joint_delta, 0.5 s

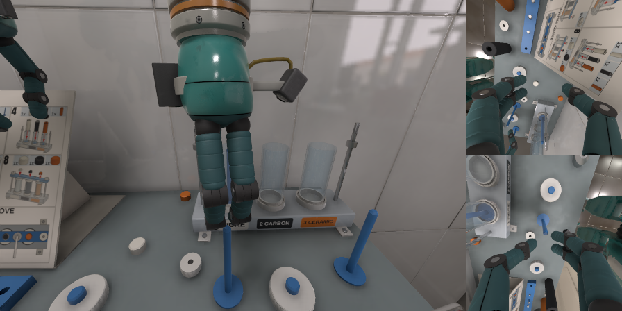R joints 96 35 -77 108 -85 86 80, 349 2 958, -5 -2 -100, -98 -21 6, 22, tips 0 -20 145, 12 19 147, -12 19 147. L joints 91 76 -69 107 -78 92 62, 434 269 1042, 0 0 -100, 98 19 0, 56, tips 0 37 145, 12 -36 147, -12 -35 146. Torso joints 484. Base. Camera 200 -4 1076, 92 -4 -39, -5 -100 0

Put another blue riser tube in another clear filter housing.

R491497494505491493504501t500500501i500500500m500500500 Lt500500500i500500500m500500500 B500500500
